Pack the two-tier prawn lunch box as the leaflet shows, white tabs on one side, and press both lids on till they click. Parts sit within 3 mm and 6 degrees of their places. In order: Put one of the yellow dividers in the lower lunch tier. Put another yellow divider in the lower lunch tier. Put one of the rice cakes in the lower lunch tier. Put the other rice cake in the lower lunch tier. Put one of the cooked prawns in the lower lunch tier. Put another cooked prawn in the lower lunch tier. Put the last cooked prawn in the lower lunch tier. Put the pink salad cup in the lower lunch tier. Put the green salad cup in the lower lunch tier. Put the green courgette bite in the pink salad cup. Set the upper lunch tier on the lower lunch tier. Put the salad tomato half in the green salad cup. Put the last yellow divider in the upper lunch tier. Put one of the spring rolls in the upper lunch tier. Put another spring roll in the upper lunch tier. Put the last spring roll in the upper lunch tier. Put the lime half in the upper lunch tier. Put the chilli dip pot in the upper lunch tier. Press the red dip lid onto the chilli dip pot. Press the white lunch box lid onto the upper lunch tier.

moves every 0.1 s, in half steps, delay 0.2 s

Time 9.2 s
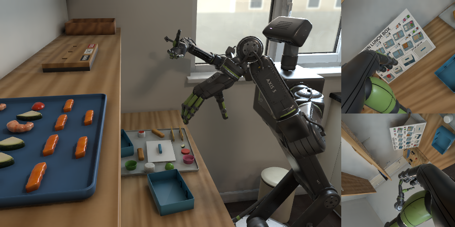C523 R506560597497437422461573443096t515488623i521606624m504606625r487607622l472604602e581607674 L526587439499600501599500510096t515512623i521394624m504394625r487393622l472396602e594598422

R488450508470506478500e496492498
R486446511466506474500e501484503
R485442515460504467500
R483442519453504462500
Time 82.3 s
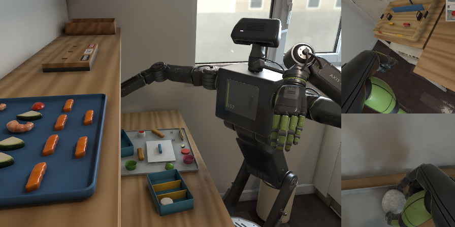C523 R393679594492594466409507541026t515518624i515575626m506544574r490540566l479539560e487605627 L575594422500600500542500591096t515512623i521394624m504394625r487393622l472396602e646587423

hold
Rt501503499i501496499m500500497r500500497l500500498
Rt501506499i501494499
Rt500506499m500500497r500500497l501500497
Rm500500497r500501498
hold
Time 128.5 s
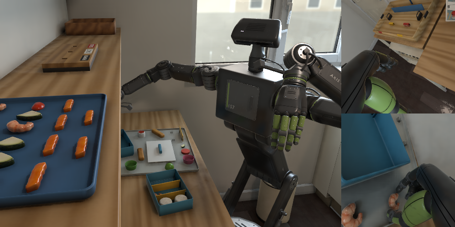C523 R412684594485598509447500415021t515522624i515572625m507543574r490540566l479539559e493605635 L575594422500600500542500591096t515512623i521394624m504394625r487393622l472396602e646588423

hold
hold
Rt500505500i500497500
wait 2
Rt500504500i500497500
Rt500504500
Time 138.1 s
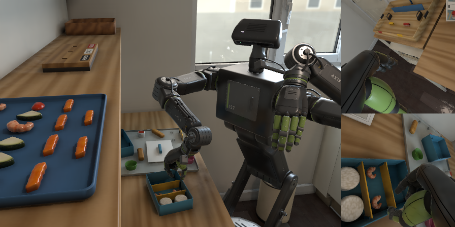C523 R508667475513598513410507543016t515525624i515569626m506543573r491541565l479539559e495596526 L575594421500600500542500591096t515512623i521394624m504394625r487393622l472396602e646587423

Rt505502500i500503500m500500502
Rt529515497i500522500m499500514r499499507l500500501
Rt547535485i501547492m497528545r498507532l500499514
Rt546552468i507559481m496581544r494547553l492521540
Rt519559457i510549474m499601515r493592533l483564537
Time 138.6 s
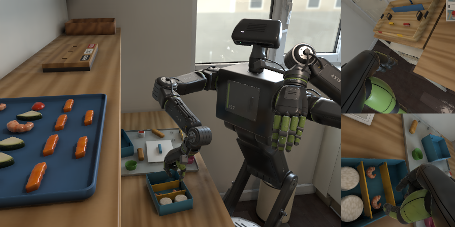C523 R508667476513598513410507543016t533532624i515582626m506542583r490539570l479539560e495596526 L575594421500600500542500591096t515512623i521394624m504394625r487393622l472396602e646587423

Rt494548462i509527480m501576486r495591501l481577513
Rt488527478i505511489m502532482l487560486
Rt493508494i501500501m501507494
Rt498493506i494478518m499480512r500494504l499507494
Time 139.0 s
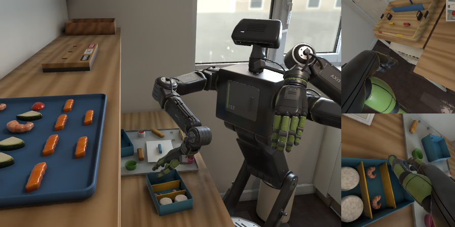C523 R508667476513598513410507543028t561601575i526641600m504646609r483636606l460613594e495596526 L575594421500600500542500591096t515512623i521394624m504394625r487393622l472396602e646587423

Rt494478513i491445529m499432515r501457517l502485510
Rt483465512i492421521m501404482r505414498l511441513
Rt470457501i498431506m503424455r506416461l517422483
Rt470464493m503466455r505449451l514441460
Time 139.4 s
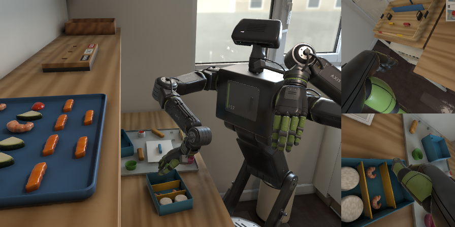C523 R508667476513598513410507543000t551582588i516589628m504577621r485590620l463597601e495596526 L575594421500600500542500591096t515512623i521394624m504394625r487393622l472396602e646587423

Rt480476494i501486497l510478462
Rt492491497m500499493l503498483
Rt497496498i500498500r500500494l501500495
hold
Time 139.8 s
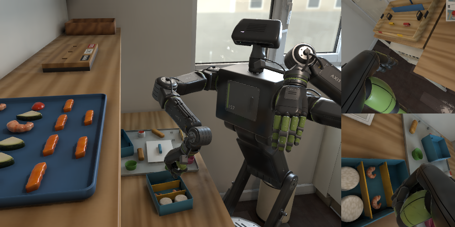C523 R508667476513598513410507543000t523546582i517550625m506543576r490540571l478539562e495596526 L575594421500600500542500591096t515512623i521394624m504394625r487393622l472396602e646587423

Ri500498499
Rt499499500
Rr500500499
hold
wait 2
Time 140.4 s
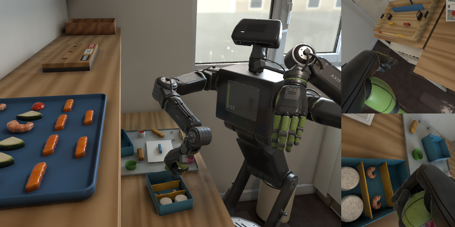C523 R508667476513598513410507543000t521544580i517548624m506543575r490540566l478539560e495596526 L575594421500600500542500591096t515512623i521394624m504394625r487393622l472396602e646587423

hold
R499500506
R497500507
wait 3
R500498500497490499500
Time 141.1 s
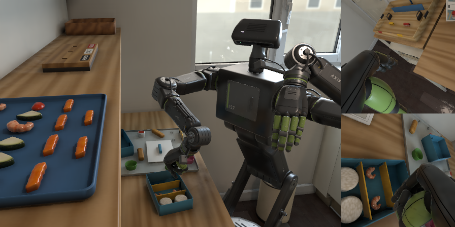C523 R508667476513598513410507543000t521544581i517548624m506543575r490540566l478539560e495596526 L575594421500600500542500591096t515512623i521394624m504394625r487393622l472396602e646587423

R500500500496478498500
R498500501494472499500
R496500500494468499500
R494500499494464499500
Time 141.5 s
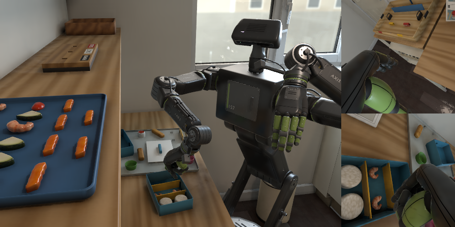C523 R508667475513598512405509530000t521544581i517548624m506543575r490540566l478539560e493596528 L575594421500600500542500591096t515512623i521394624m504394625r487393622l472396602e646587423

R496500498494464499500
R497502499493464497500
R497502499493464497500
R496500500493466497500
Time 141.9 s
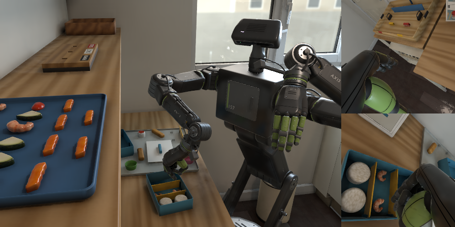C523 R507668475511599511401511503000t521544581i517548624m506543575r490540566l478539560e490594532 L575594421500600500542500591096t515512623i521394624m504394625r487393622l472396602e646587423

R497500499495466496500e485490521
R497502499495464496500
R494502499495464496500
R494502499497466495500
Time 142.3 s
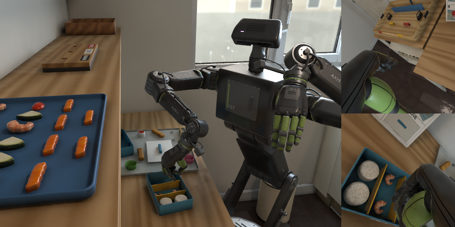C523 R506668474511599510404513476000t521544581i517548624m506543575r490540566l478539560e486593537 L575594421500600500542500591096t515512623i521394624m504394625r487393622l472396602e647587423

R496500498497466495500
R496500498496466493500
R497502499496464493500e486500526
R496502500497466495500
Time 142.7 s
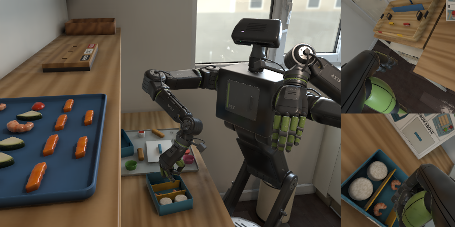C523 R505669473512599511414516451000t521544581i517548624m506543575r490540566l478539560e482593543 L575594421500600500542500591096t515512623i521394624m504394625r487393622l472396602e647587423

R494506499497472495500
R498522501498484497500
R499536503499494498500
R501544502500498500500
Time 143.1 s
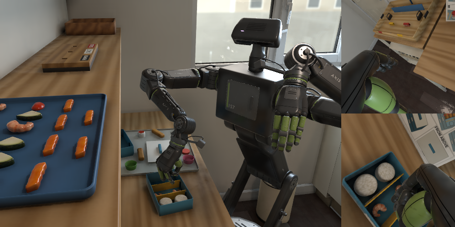C523 R504672472513598512427518434000t521544581i517548624m506543575r490540566l478539560e480595547 L575594421500600500542500591096t515512623i521394624m504394625r487393622l472396602e647587423

R501540502
R499524503
Re502498496
hold
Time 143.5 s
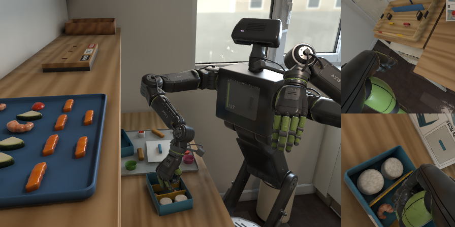C523 R504680472513598512427518434000t521544581i517548624m506543575r490540566l478539560e480600546 L575594421500600500542500591096t515512623i521394624m504394625r487393622l472396602e647587423

hold
R504502502
R504508502498500501500
R504510502
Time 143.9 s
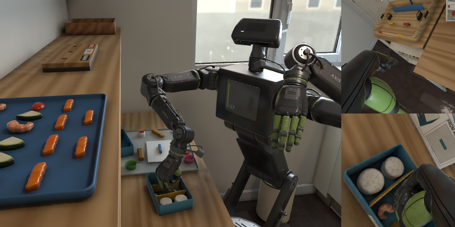C523 R504680472513598512427518434000t521544581i517548624m506543575r490540566l478539560e481599546 L575594421500600500542500591096t515512623i521394624m504394625r487393622l472396602e647587423

R503508505
R504504507
R504500507
R503498505
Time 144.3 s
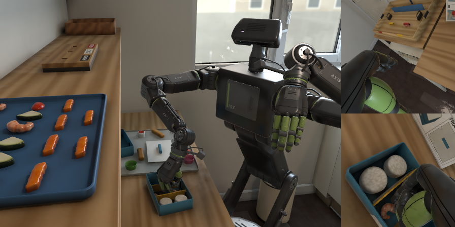C523 R505683472513599511427517434000t521544581i517548624m506543575r490540566l478539560e481600545 L575594421500600500542500591096t515512623i521394624m504394625r487393622l472396602e647587423

hold
hold
R503498505
hold
R503498505
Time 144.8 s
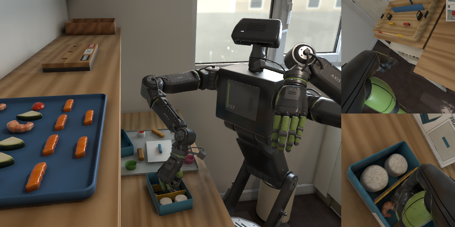C523 R506683473513599511427517434000t521544581i517548624m506543575r490540566l478539560e481601546 L575594421500600500542500591096t515512623i521394624m504394625r487393622l472396602e647587423

hold
hold
hold
R498488501
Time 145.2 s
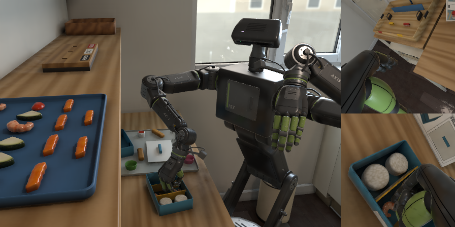C523 R506683473513599511427517434000t521544581i517548624m506543575r490540566l478539560e481601546 L575594421500600500542500591096t515512623i521394624m504394625r487393622l472396602e647587423

R498476501
R498456501
R499442503
R501436502e498462508
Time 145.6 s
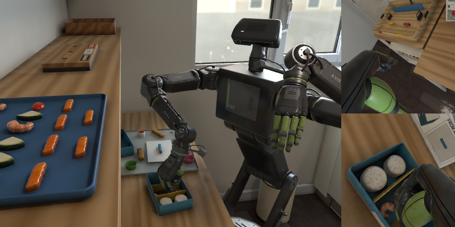C523 R506678473513599511427517434000t521544581i517548624m506543575r490540566l478539560e480598547 L575594421500600500542500591096t515512623i521394624m504394625r487393622l472396602e647587423

R502442503e500462507
R502462503
hold
hold
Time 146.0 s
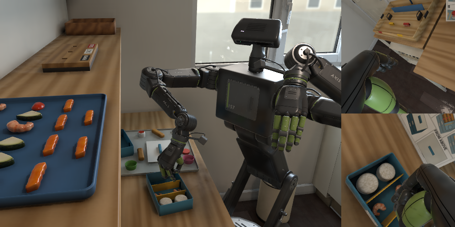C523 R506667473512599511427517434000t521544581i517548624m506543575r490540566l478539560e480591548 L575594421500600500542500591096t515512623i521394624m504394625r487393622l472396602e647587423

hold
R482494523500506500500
R462490545498514501500
R444492564497522502500
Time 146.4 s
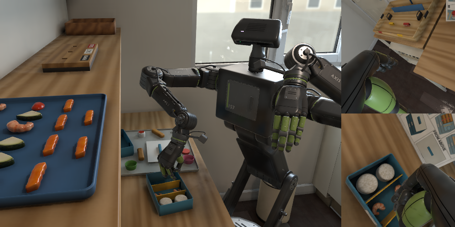C523 R506666473513599511427517434000t521544581i517548624m506543575r490540566l478539560e480591548 L575594421500600500542500591096t515512623i521394624m504394625r487393622l472396602e647587423

R433496578498524504500e478492573
R429498583498526504500e481492578
R430496580498526504500e485498578
R430496580499526503500e489500580
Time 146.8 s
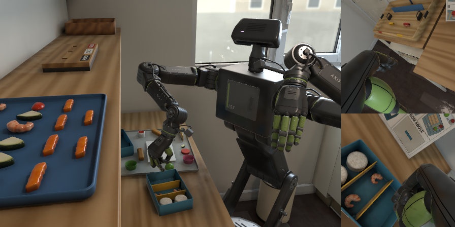C523 R491665490512599507415514449000t521544581i517548624m506543575r490540566l478539560e474589566 L575594422500600500542500591096t515512623i521394624m504394625r487393622l472396602e647587423

R430498580498526504500e493502583
R431498582498526504500e498506579
R431496582500526504500e503502579
R431498582500526504500e507504571
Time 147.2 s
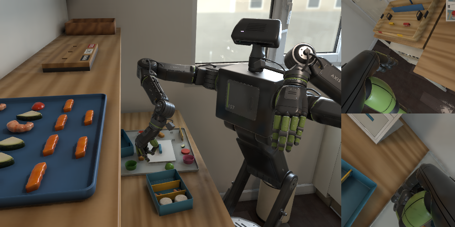C523 R475665507510599503406511466000t521544581i517548624m506543575r490540566l478539560e473590585 L575594421500600500542500591096t515512623i521394624m504394625r487393622l472396602e647587423

R433498581499528506500e510508572
R430496580499528506500e513508565
R430498580500526504500e515508561
R432496579500526504500
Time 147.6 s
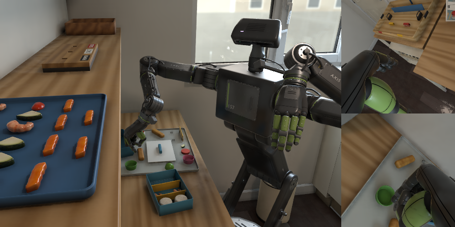C523 R459665524507600501401507486000t521544581i517548624m506543575r490540566l478539560e475591601 L575594421500600500542500591096t515512623i521394624m504394625r487393622l472396602e647587423

R432496579500526504500
R432496579500526504500
R432496579500526504500
R432496579500526504500e515502531
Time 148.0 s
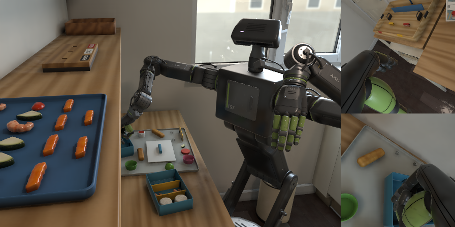C523 R444664541504600499400504506000t521544581i517548624m506543575r490540566l478539560e479594614 L575594422500600500542500591096t515512623i521394624m504394625r487393622l472396602e647587423

R435498577502526506500
R445502563502522506500
R462508548502516503500
R480504525501508502500
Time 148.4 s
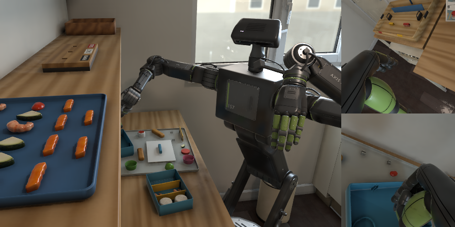C523 R429665557501600500403501525000t521544581i517548624m506543575r490540566l478539560e482595620 L575594422500600500542500591096t515512623i521394624m504394625r487393622l472396602e647587423

R495500508
hold
hold
hold
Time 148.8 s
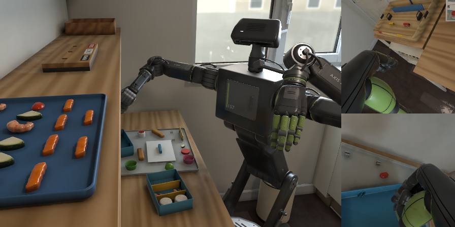C523 R426666560501600500404501528000t521544581i517548624m506543575r490540566l478539560e483596621 L575594422500600500542500591096t515512623i521394624m504394625r487393622l472396602e647587423

hold
R502496499
R503496498
hold
R502498499
hold
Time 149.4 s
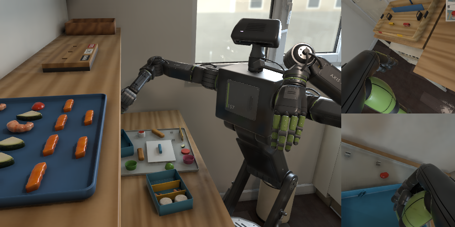C523 R427665560500600500404500528000t521544581i517548624m506543575r490540566l478539560e483596621 L575594422500600500542500591096t515512623i521394624m504394625r487393622l472396602e647587423

hold
B500500495
B499499482
B498499464
B497498449
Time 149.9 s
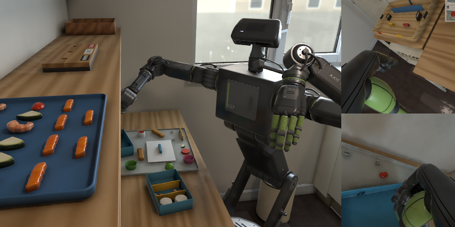C523 R427665563500600500405500530000t521544581i517548624m506543575r490540566l478539560e484596623 L572594422500600500544500590096t515512623i521394624m504394625r487393622l472396602e644587422

B497498441
B497498442
B497499450
B498499464
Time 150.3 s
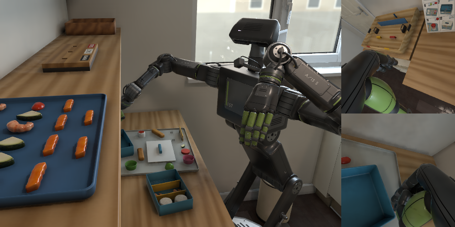C523 R433665593500600500411500546000t521544581i517548624m506543575r490540566l478539560e499596642 L552594429500600500559500581096t515512623i521394624m504394625r487393622l472396602e623587417

B499499483
hold
hold
hold
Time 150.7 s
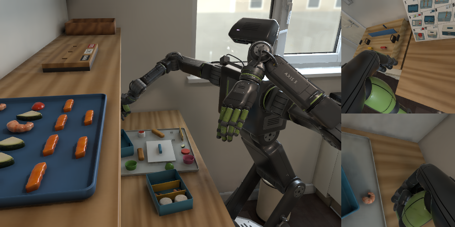C523 R437665604500600500414500551000t521544581i517548624m506543575r490540566l478539560e506596648 L545594433500600500564500577096t515512623i521394624m504394625r487393622l472396602e615587416

hold
hold
Rt500500501i500502501
Rt499500513i498514504
Rt497486535i497533505
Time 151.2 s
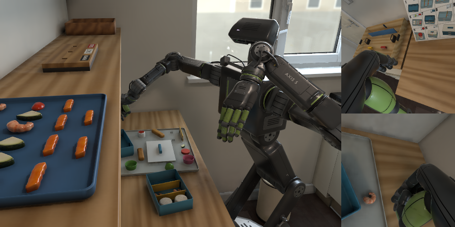C523 R436665604500600500414500551000t521544581i517548624m506543575r490540566l478539560e506596648 L545594433500600500564500577096t515512623i521394624m504394625r487393622l472396602e615587416

Rt495459542i498544501
Rt496447528i500540497l501500500
Rt498458508i501524496
Rt499481498i500513496
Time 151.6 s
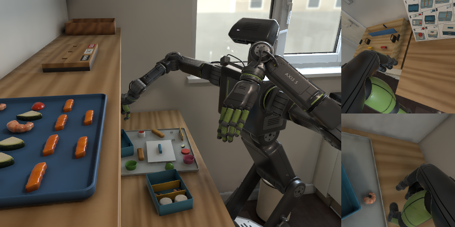C523 R436665604500600500414500551030t517520623i515586628m506543575r490540566l478539560e506596648 L545594433500600500564500577096t515512623i521394624m504394625r487393622l472396602e615587416

Rt499493498
hold
Ri500504499
R501502499t500509501i500491500
R501510493t500511501i500488500
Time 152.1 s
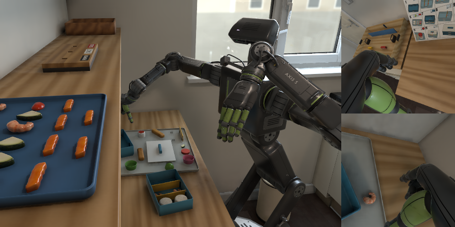C523 R436665604500600500414500551069t515489623i515602625m506543575r490540566l479539560e506596648 L545594433500600500564500577096t515512623i521394624m504394625r487393622l472396602e615587416

R500514492t500514501i500487501
R500508494t500512500i500488500
Rt500512500i500487500
R503498500t500512500i500489500
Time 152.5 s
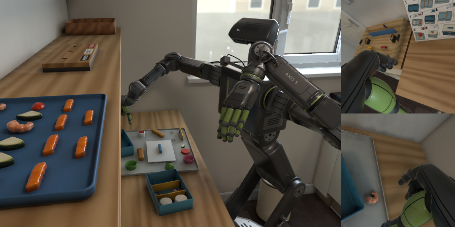C523 R436668602500600500414500551050t515501625i515589626m506543575r490540566l479539560e504596647 L545594433500600500564500577096t515512623i521394624m504394625r487393622l472396602e615587416

Rt500511500i500495500
Rt500499500
Rt500507499i501490498m500500498r500500499l500501499
Rt500503500i500497500m500501500r500501500l500501500
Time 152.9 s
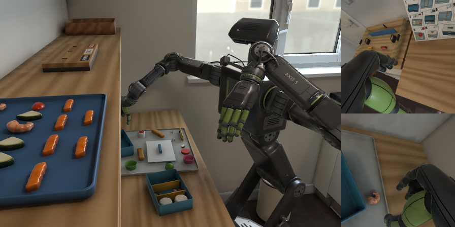C523 R436668602500600500414500551031t515514625i515577626m506543574r490540566l479539560e504596647 L545594433500600500564500577096t515512623i521394624m504394625r487393622l472396602e615587416

Rr500500501
Rt500504500i500497500m500500501r500500501
Rt500501500i500501500
hold
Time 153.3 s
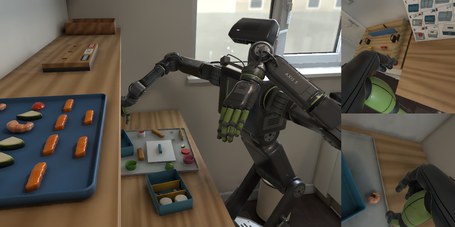C523 R436668602500600500414500551023t515520624i515572625m506544574r490540566l478540560e504596647 L545594433500600500564500577096t515512623i521394624m504394625r487393622l472396602e615587416

hold
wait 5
R482504484500506503500
R469512469500512503500
R476528473500510500500
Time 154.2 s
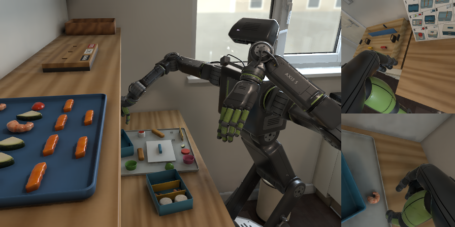C523 R435669601500600500415500553025t515519624i515574625m506543574r490540566l478540560e503596645 L545594433500600500564500577096t515512623i521394624m504394625r487393622l472396602e615587416

R490542490
R500548500
R503544503
R503536503e491510486
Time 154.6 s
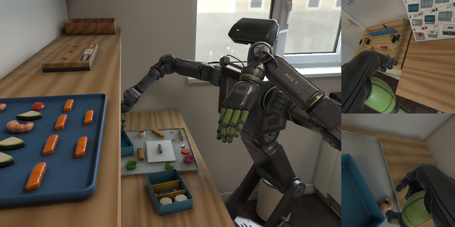C523 R431677597500600500418500557025t515519624i515574625m506543574r490540566l478540560e497599638 L545594433500600500564500577096t515512623i521394624m504394625r487393622l472396602e615587416

R501526501e491504486
R501512499
hold
hold
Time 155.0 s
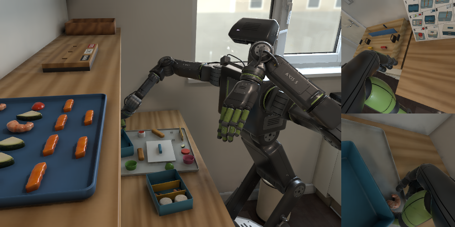C523 R431684598500600500418500557025t515519624i515574625m506543574r490540566l478540560e496600637 L545594433500600500564500577096t515512623i521394624m504394625r487393622l472396602e615587416

hold
R501500501
R501502501
hold
hold
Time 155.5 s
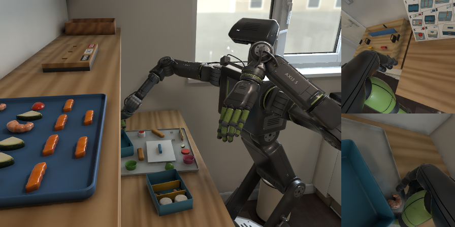C523 R431684598500600500418500557025t515519624i515574625m506543574r490540566l478540560e496600637 L545594433500600500564500577096t515512623i521394624m504394625r487393622l472396602e615587416

R501498501
Rt500505500i500496500
R501496501
Rt500505500i500495500
Rt500504500i500496500
R501498501t500504500i500496500
Rt500504500i500495500
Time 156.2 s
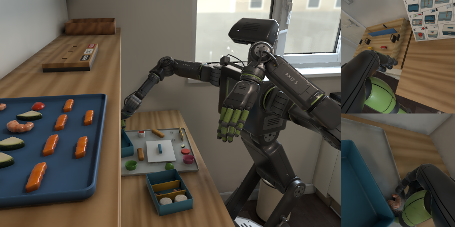C523 R431684598500600500418500557018t515524624i515570625m506543574r490540566l478540560e496600637 L545594433500600500564500577096t515512623i521394624m504394625r487393622l472396602e615587416

Rt500504500i500495500
Rt500501500i500499500
Rt500503499i500498499m500500499r500500498l501500499
Rt500505499i500496499m500500497r500500497l501500498
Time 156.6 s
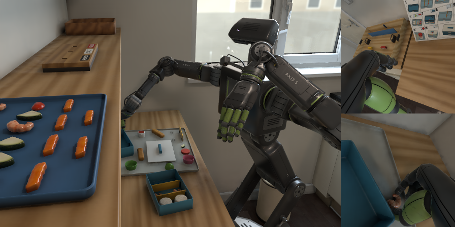C523 R431684598500600500418500557013t515527625i515567626m506543574r490540566l478540560e496600637 L545594433500600500564500577096t515512623i521394624m504394625r487393622l472396602e615587416

R501498501
Rl500500498
Rm500500499r500501499
Rt500503499m500500499
hold
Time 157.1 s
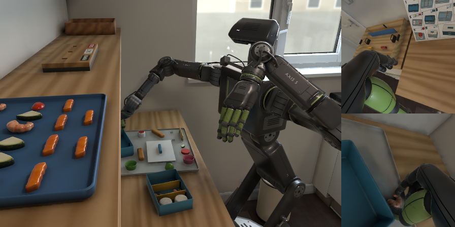C523 R431684598500600500418500557012t515528624i515566625m506544571r490540563l479540557e496600637 L545594433500600500564500577096t515512623i521394624m504394625r487393622l472396602e615587416

R506498500500496500500
R511498500500488500500
R518498498500478500500
R525498496500472500500
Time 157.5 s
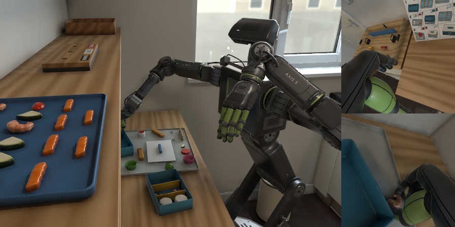C523 R432684598500600500415500553012t515528624i515566625m506544571r490541563l479540557e497600638 L545594433500600500564500577096t515512623i521394624m504394625r487393622l472396602e615587416

R528500496500470500500
R527500495500468500500
R527500495500468500500
R527500495500468500500
